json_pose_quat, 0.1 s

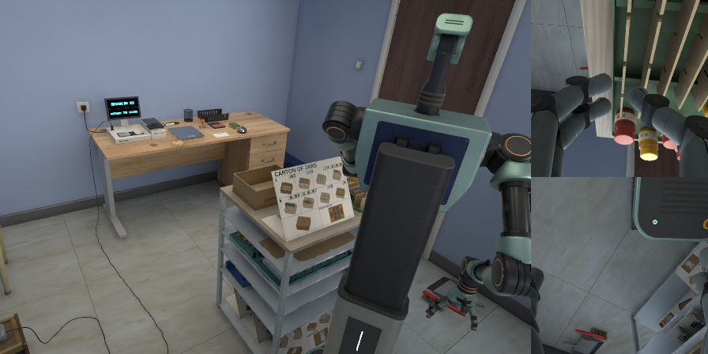R 98 -279 801, 0 1 -100, -9 100 1, 126, tips 0 -75 146, 12 74 147, -12 74 147. L 652 110 1035, 21 -21 -95, 50 86 -8, 14, tips 0 16 146, 12 -15 147, -12 -15 147. Base. Camera -1021 25 1751, 83 34 -45, 42 -90 9
{"right": {"position": [0.098, -0.279, 0.801], "rotation": [0.001, -0.043, 0.999, 0.005], "gripper": 0.126, "thumb": [0.000, -0.075, 0.146], "index": [0.012, 0.074, 0.147], "middle": [-0.012, 0.074, 0.147]}, "left": {"position": [0.652, 0.110, 1.035], "rotation": [0.130, 0.252, 0.956, -0.075], "gripper": 0.014, "thumb": [0.000, 0.016, 0.146], "index": [0.012, -0.015, 0.147], "middle": [-0.012, -0.015, 0.147]}, "base": [0.000, 0.000, 0.000]}

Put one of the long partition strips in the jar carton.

{"left": {"position": [0.651, 0.110, 0.988], "rotation": [0.108, 0.252, 0.959, -0.073]}}
